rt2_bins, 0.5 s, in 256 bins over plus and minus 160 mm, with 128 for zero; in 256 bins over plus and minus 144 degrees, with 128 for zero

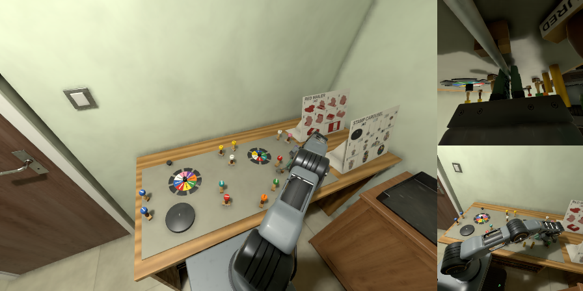R 382 -436 35, 1 54 -84, -100 1 0, 7. Base. Camera 18 135 674, 70 -27 -66, -37 -93 0

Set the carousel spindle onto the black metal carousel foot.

0 127 136 151 126 128 129 255 128 128 128
